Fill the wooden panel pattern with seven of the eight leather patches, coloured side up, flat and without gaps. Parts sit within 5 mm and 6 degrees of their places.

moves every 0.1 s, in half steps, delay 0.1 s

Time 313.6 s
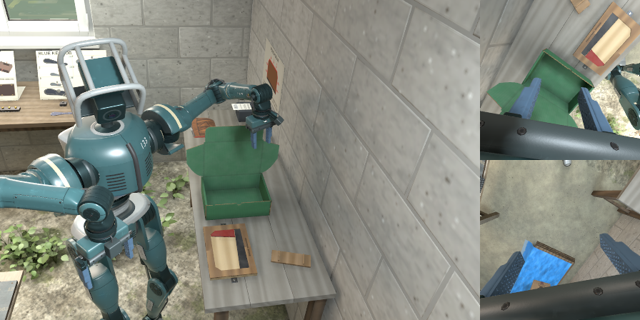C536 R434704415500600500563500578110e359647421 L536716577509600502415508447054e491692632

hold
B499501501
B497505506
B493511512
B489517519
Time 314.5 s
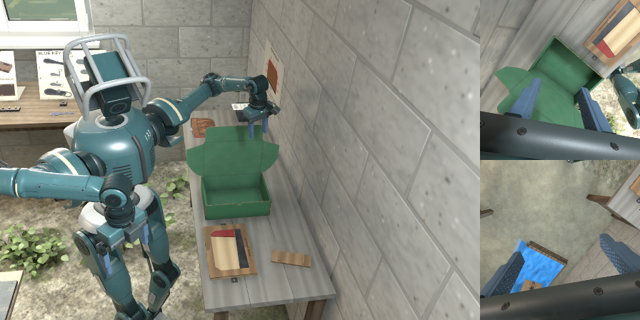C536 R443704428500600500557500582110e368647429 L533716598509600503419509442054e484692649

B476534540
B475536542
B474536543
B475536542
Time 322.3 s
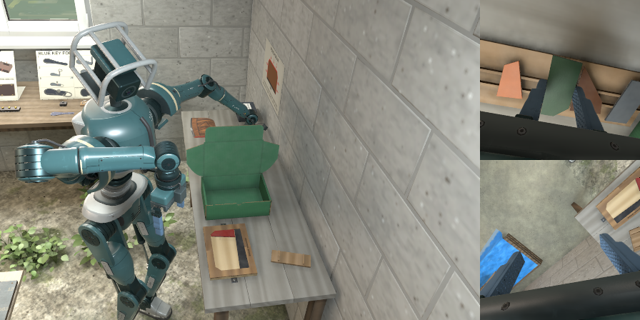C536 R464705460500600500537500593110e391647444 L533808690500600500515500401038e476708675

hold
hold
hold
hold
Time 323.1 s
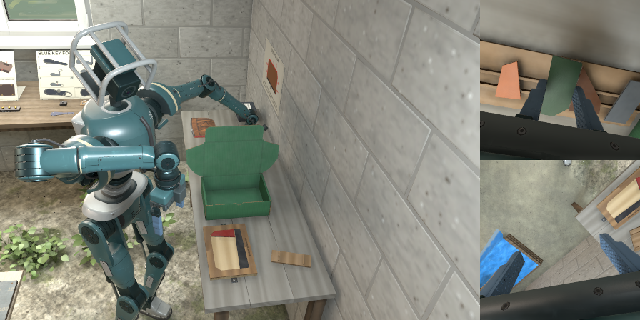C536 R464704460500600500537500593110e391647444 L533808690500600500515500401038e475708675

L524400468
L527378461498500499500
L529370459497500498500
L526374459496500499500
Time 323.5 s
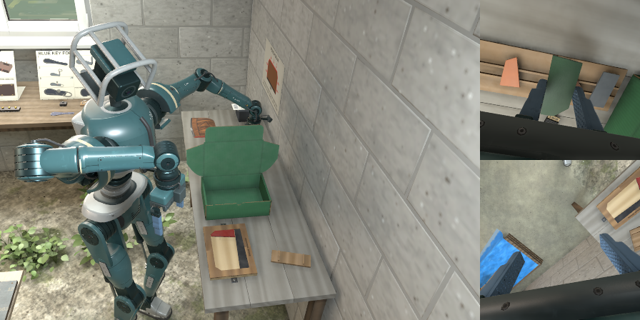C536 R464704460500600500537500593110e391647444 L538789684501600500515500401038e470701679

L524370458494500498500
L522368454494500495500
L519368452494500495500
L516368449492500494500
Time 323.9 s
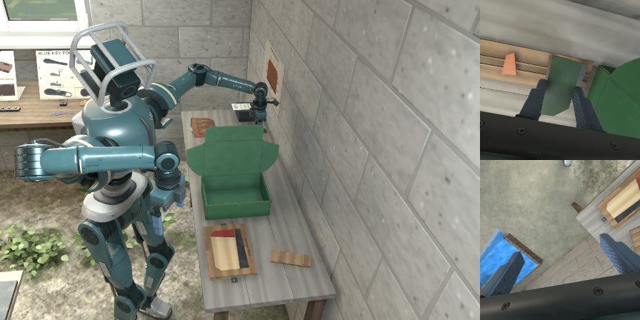C536 R464704460500600500537500593110e391647444 L542761676503600497515496401038e466697681

L511370446488500493500
L506374439486500489500
L497382425484502488500
L489396412484502488500
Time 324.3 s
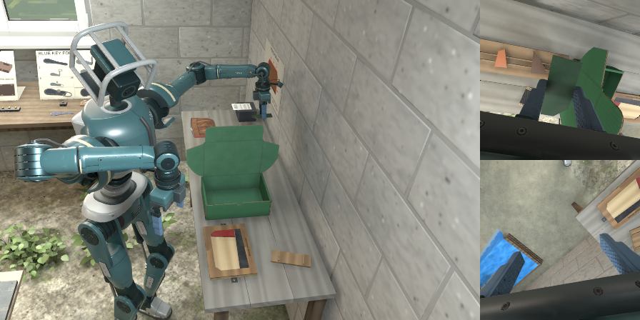C536 R464704460500600500537500593110e391647444 L545734665510599489515488402038e467695681

L485418391487500490500
L486444376494500495500
L489472366
Re500500500 L492496366502500504500e558498466
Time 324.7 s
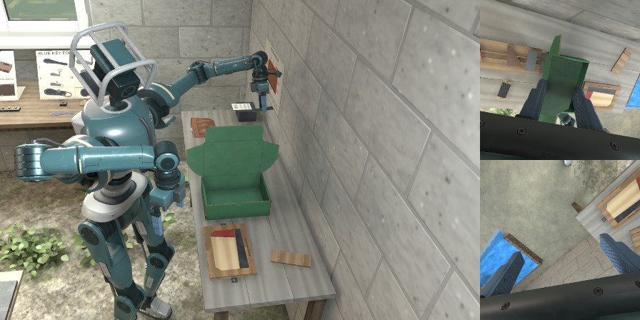C536 R464704460500600500537500593110e391647444 L542716643517597482514479403038e470695679

L496520366507500508500e570498455
L498536370510500510500e575500444
L496554376510500510500
L491564380511500508500
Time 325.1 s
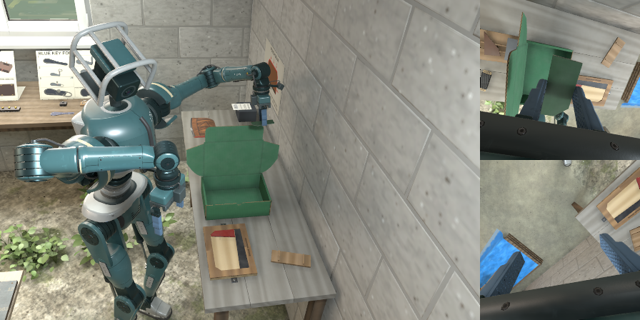C536 R464704460500600500537500593110e391647444 L540719615512598486514484402038e484695670

L482570381510502507500
L477568382507502508500
L473566384505500506500
L467566385506500505500
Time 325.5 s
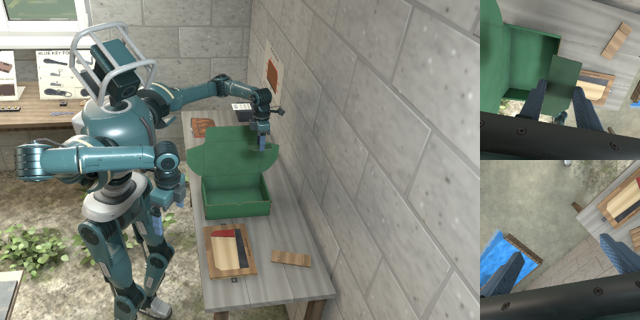C536 R464704460500600500537500593110e391647444 L537732590506600493514492401038e497698656

L461566383505500504500e544520415
L460566384503500502500
L460566387502500504500
L461568393
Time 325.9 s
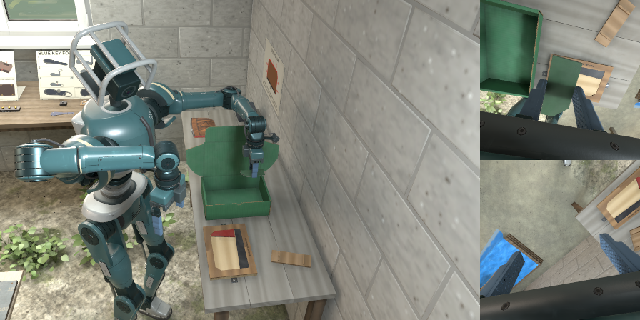C536 R464704460500600500537500593110e391647444 L530746565503600497515497401038e507703637

L460574394500500503500
L459578396502500501500
L461586400502500501500
L463594404502500501500
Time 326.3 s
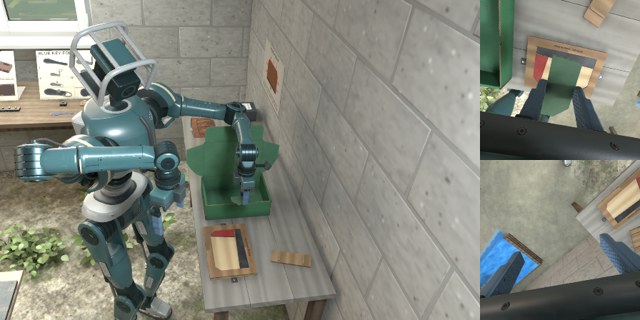C536 R464704460500600500537500593110e391647444 L522762543501600499515499401038e510711617

L465604413
L468610423500500500500
L476618436
L480624447
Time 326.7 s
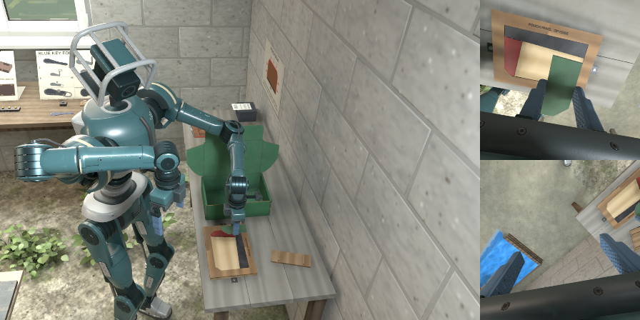C536 R464704460500600500537500593110e391647444 L514783524500600500515500401038e507722598

L485624463
L491616478
L498592489
L502560497
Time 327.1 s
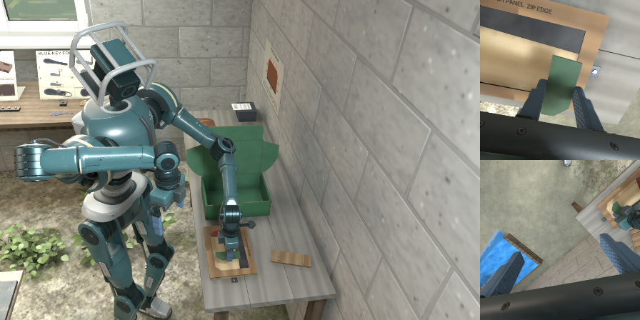C536 R464704460500600500537500593110e391647444 L510809515500600501515501401038e498733586

L502530501
hold
hold
hold
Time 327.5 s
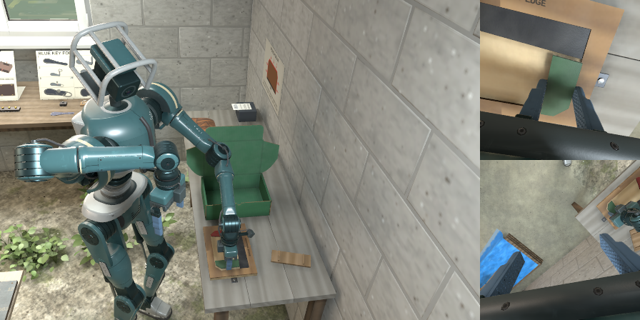C536 R464704460500600500537500593110e391647444 L510817515500600500515500401038e495737583

hold
hold
L502500501
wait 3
L500504503502500501500
L500508503
L499510502
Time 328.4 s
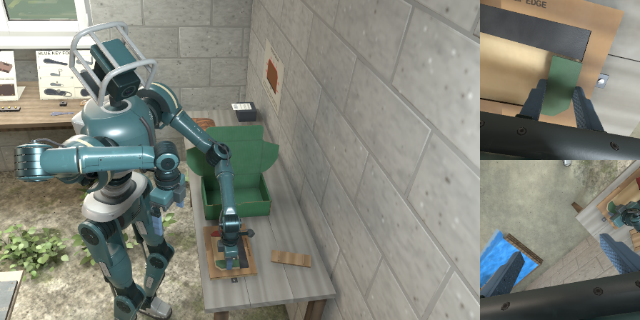C536 R464704460500600500537500593110e391647444 L511817515500600501515501401038e495737584

L500508500
hold
L500504500
hold
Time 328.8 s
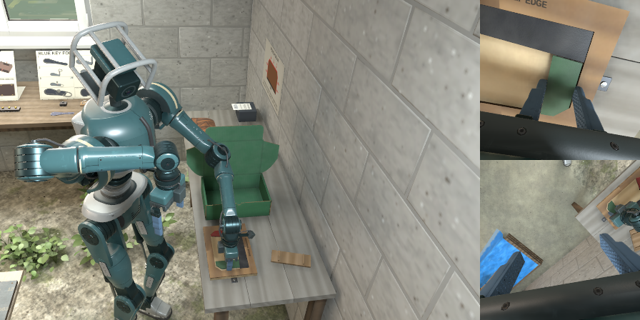C536 R464704460500600500537500593110e391647444 L511819515499600501515501401038e495737583

hold
L500500500
hold
L500500500500500500510
L500500500500500500507
hold
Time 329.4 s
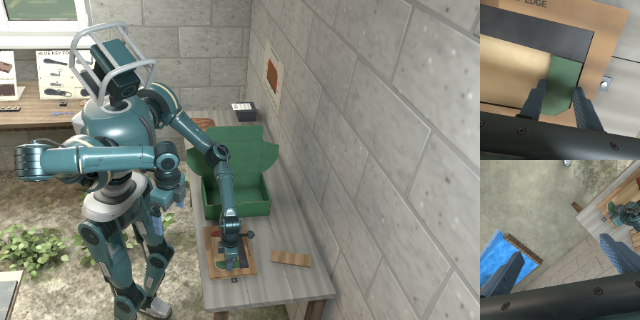C536 R464704460500600500537500593110e391647444 L511819515499600501515501401040e495737583

hold
L500500500497500500500
L500502500491500498500
L500502500488500499500
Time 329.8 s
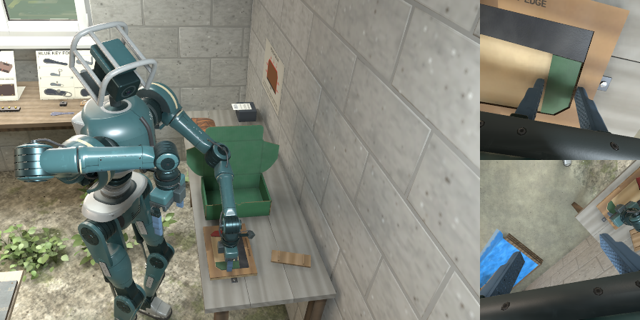C536 R464704460500600500537500593110e391647444 L511819515499600499515499401045e495737583

hold
L501500496
L500500490
L501500488
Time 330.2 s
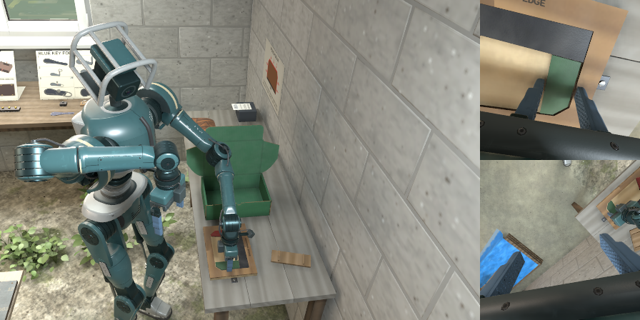C536 R464704460500600500537500593110e391647444 L511819515500600495515495401045e496738586

hold
L500498500
L500498503
L499484504503500500509
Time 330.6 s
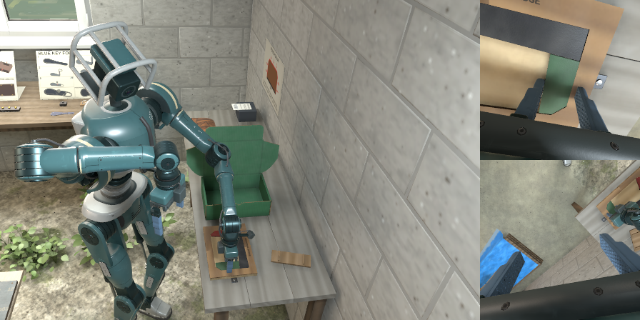C536 R464704460500600500537500593110e391647444 L511819514500600495515495401045e495738585

L500458507506500499500
L498442506507500500511
L501442506506500502500
L500460503506500502500
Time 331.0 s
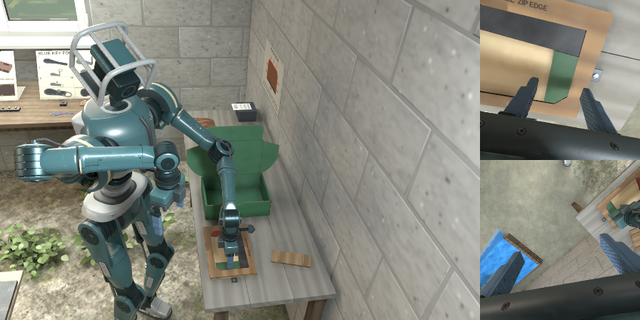C536 R464704460500600500537500593110e391647444 L510810515500600499515499401061e498735586

hold
L497496500
hold
L500500500
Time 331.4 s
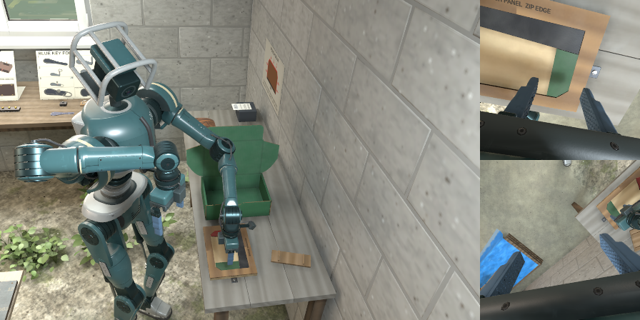C536 R464704460500600500537500593110e391647444 L510807515499600501515501401061e499732586

L504484505
L511454516
L519422532
L525398547
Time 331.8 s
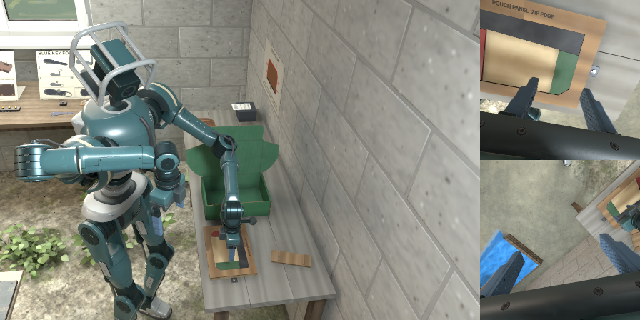C536 R464704460500600500537500593110e391647444 L512800517500600500515501401061e501730589

L528386556502498501500
L528386559502496501500
L529388567502496501500
L532388577499494502500
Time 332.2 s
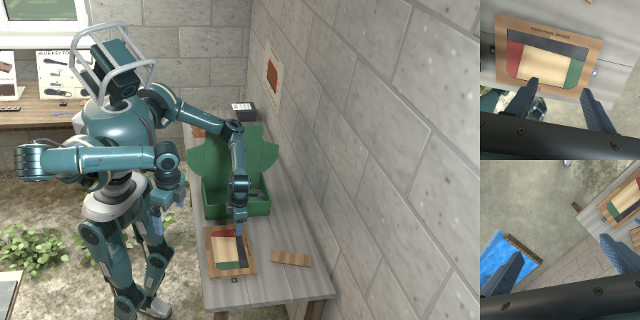C536 R464704460500600500537500593110e391647444 L517777529500600500517501401061e508720601

L533396583499492502500
L534402591500488500500
L533414598502486501500
L533422605500484500500
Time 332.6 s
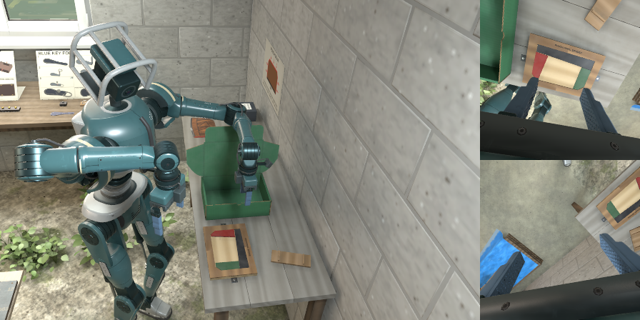C536 R464704460500600500537500593110e391647444 L524755547500600499523499403061e511710618

L532430613497482500500e480460595
L532440617497478500500
L529448620498472499506
L528452622497468498500
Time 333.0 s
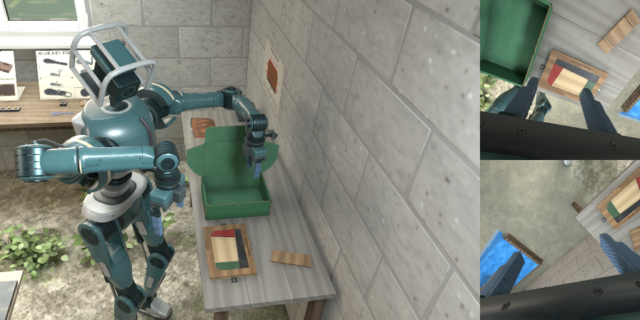C536 R464704460500600500537500593110e391647444 L531741571500600498537498407061e507702639

L527452623492462497510
L525444622489454494500
L523436618486446495507
L520430613484442495500
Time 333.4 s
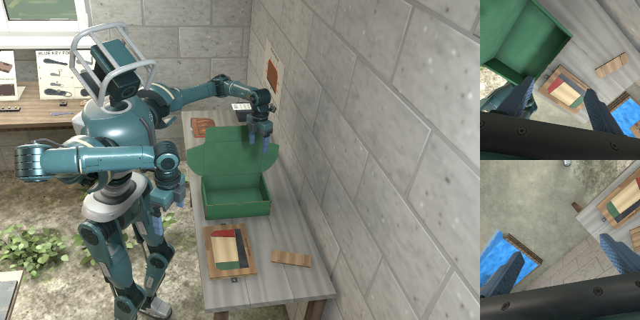C536 R464704460500600500537500593110e391647444 L536730597505600492563490423077e495698658

L521434611482440497506
L521440614482440497500
L525460619487448500506
L533486625492458504500
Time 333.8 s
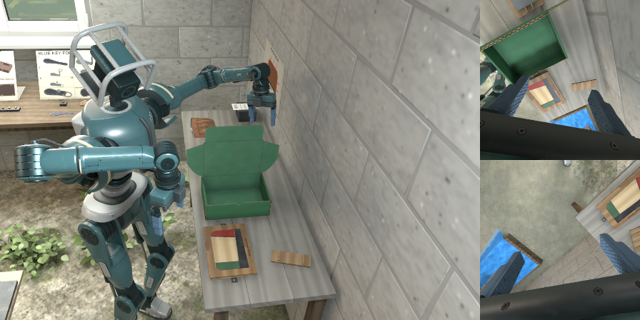C536 R464704460500600500537500593110e391647444 L540716621513597482589480458090e482695672

L532520623497468508506
L529552617501476508500
L520580603506480509506
L510604586508482509500
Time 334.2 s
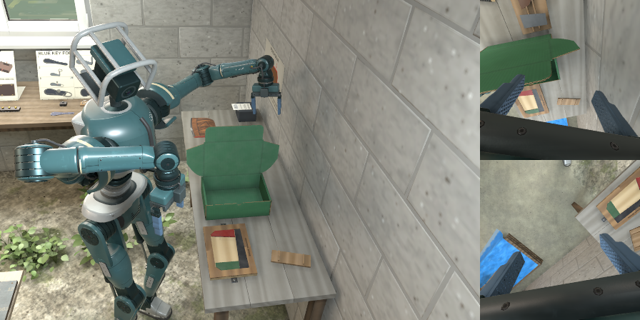C536 R464704460500600500537500593110e391647444 L547722646512598483597485479102e474696677

L497622563510482510506
L486630542508482509500
L476634525508482509500
L472632511507482508500
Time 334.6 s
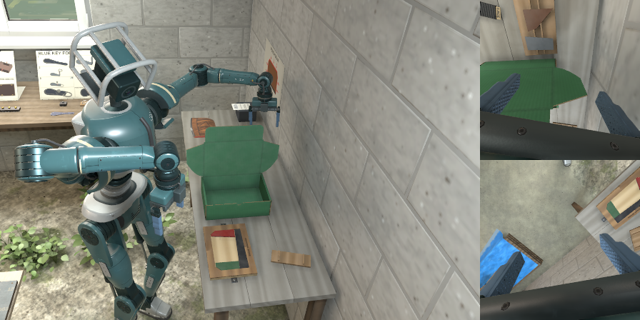C536 R464704460500600500537500593110e391647444 L546748658507599490599493492110e469697680

L468634503508482506500
L465632496506482505500
L465630493506482505500
L464632491506482505500
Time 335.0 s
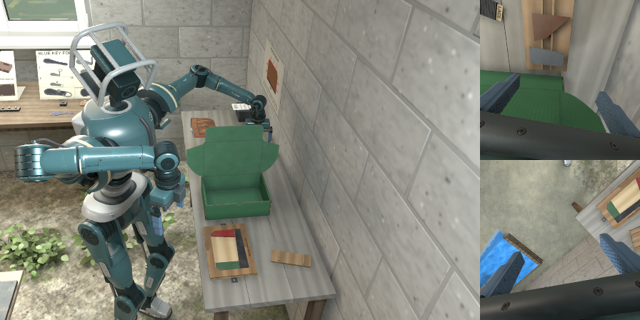C536 R464704460500600500537500593110e391647444 L539776659503600495600497505110e468698680

L468624489505486504500
L474616488503488502500e532528481
L482594491503492502500
L489570494502494501500
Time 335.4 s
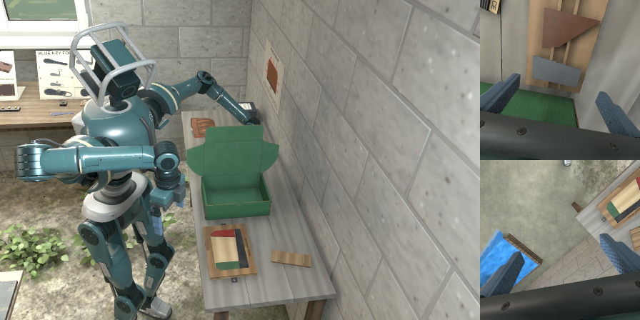C536 R464704460500600500537500593110e391647444 L533802656500600499599500515110e473704677

L491546498
hold
L500504500
hold
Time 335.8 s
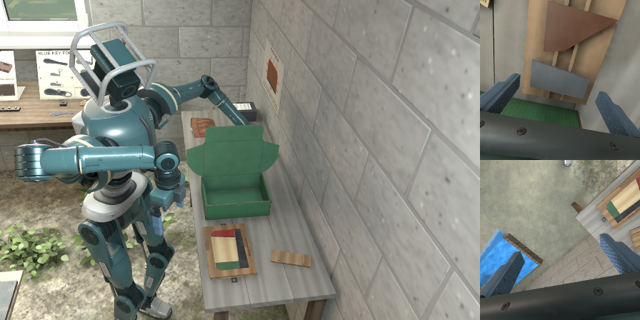C536 R464704460500600500537500593110e391647444 L532810656500600499599500517110e477708674

hold
L500516500
L500530503
L499536502
L500530503
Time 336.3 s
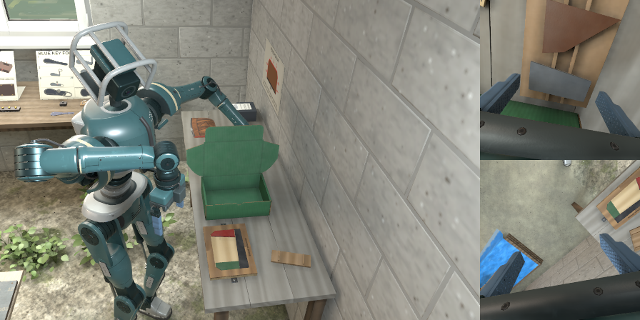C536 R464704460500600500537500593110e391647444 L532813656500600499599500517110e478709673

L500524500
L500520500
L498514499
L500506500
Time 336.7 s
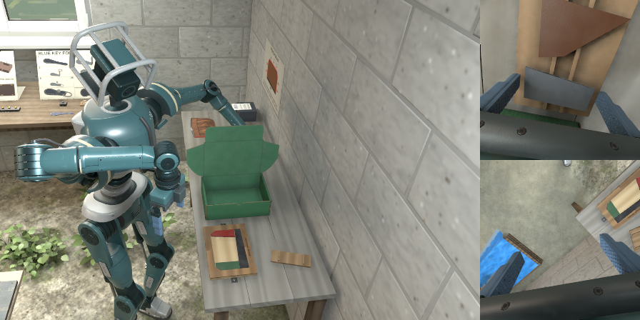C536 R464704460500600500537500593110e391647444 L532818656500600499599500517110e479712672

hold
hold
L501500498501500498486
hold
L500500500
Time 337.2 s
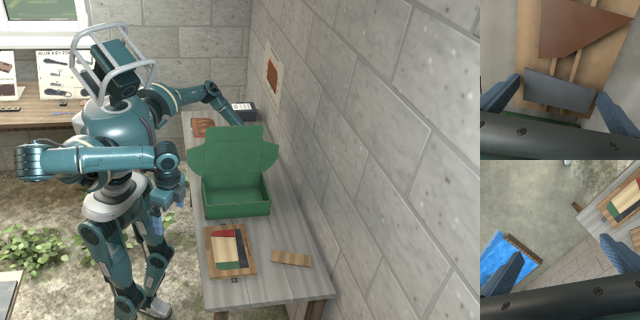C536 R464704460500600500537500593110e391647444 L532819656500600500599500517109e480713671

hold
hold
L500500500500500500495
L500486500
L500462500
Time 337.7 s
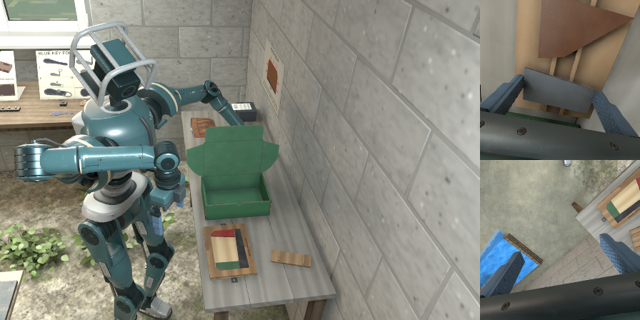C536 R464704460500600500537500593110e391647444 L532819656500600500599500517100e480713671

L502448501
L500448500
L500462500
L500482500
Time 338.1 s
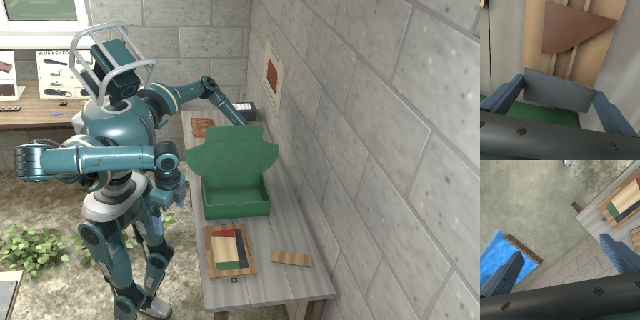C536 R464704460500600500537500593110e391647444 L532810656501600500599499517099e477708674

hold
hold
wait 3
L500502500
hold
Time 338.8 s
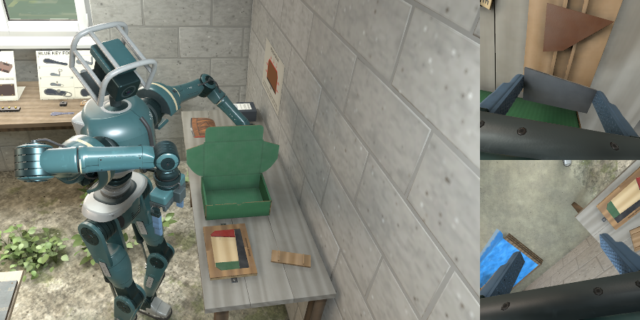C536 R464704460500600500537500593110e391647444 L532808656500600500599500517099e476707675

hold
hold
L498474513
L494444528499502502500
L491414538500516503500
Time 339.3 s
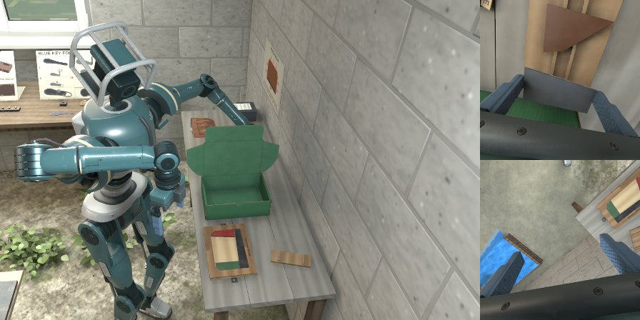C536 R464704460500600500537500593110e391647444 L532807657500600500599500517099e475706676

L489400537502534504500
L488388536506552505500
L487386533508564506500
L486384532508570506500
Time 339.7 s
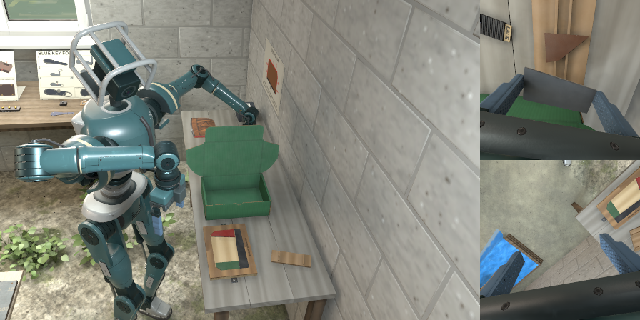C536 R464704460500600500537500593110e391647444 L530786665499600502600502495099e466698681

L487384530509572504500e455478516
L490384530510572503500e458486513
L490382530509572502500e459490511
L491384528509572502500
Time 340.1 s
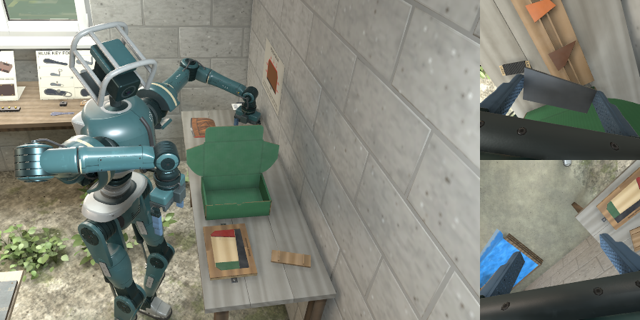C536 R464704460500600500537500593110e391647444 L527761672499599510584506446099e456692685

L492382527510572500500
L492384527510572497500
L495382526508572496500
L495388524508570496500
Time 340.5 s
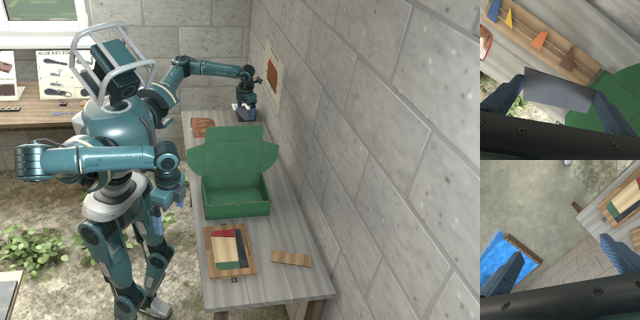C536 R464704460500600500537500593110e391647444 L525736677506599516546511412099e449690686

L497396520508564496500
L498420516505550496500
L497444510502536497500
L498472506501518498500
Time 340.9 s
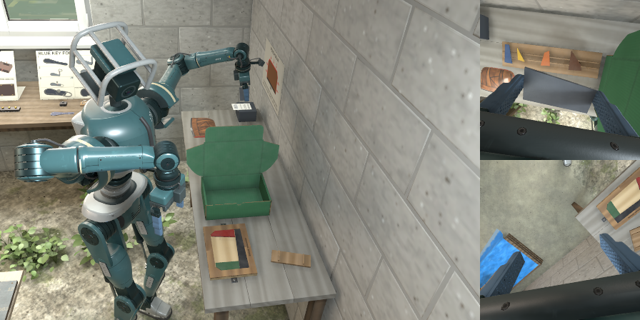C536 R464704460500600500537500593110e391647444 L523715682517597516504515401099e446689687

hold
hold
hold
hold
B500500499
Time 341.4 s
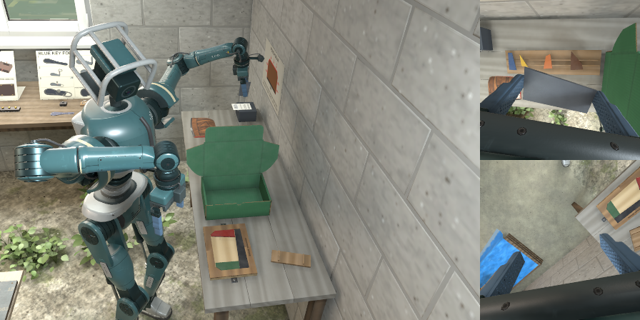C536 R464704460500600500537500593110e391647444 L523711683519597515496516401099e446689687

B503496493
B508489481
B513481468
B517474456
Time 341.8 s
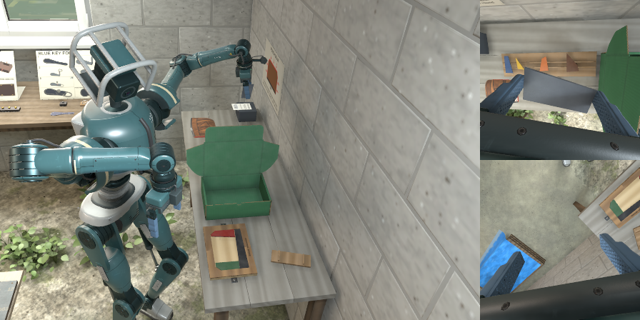C536 R461704455500600499540501591110e389647442 L528712676519597514493515401099e449689683

B520469448
B522466443
B522465441
B521467444
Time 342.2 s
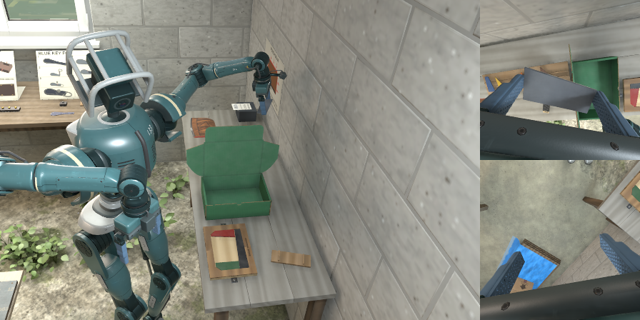C536 R447704431500600500554500584110e374647431 L547712638521597511477516404099e469689661

B518472451
B515477460
B511484473
B506492486
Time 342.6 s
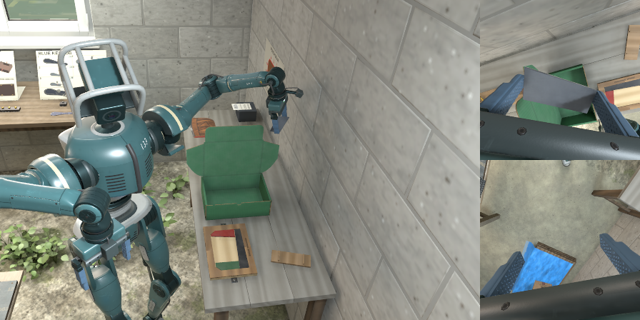C536 R431704413500600500565500576110e357647422 L558711604522597509465516408099e485689635

hold
hold
hold
hold
